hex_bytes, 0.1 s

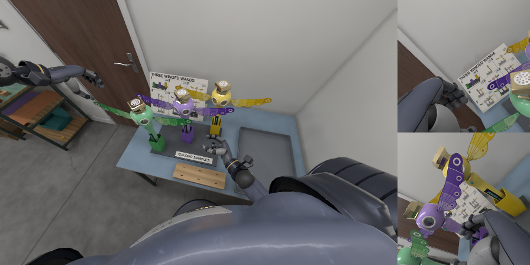R 35 531 294, -94 -4 35, 34 21 92, 42, tips 15 19 124, 23 75 125, 6 75 125, -10 40 66, -21 39 60. L -402 345 416, 15 97 18, -34 22 -92, 42, tips 15 -18 124, 21 -75 125, 4 -75 125, -12 -76 121, -27 -78 110. Base. Head -16 57. Camera 810, 0 84 55, 100 0 0

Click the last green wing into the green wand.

7EF802800800800800916800800800800800800800800800800800800800800800800800800800800800905800800800800800800800800800800800800800800800800800800800800
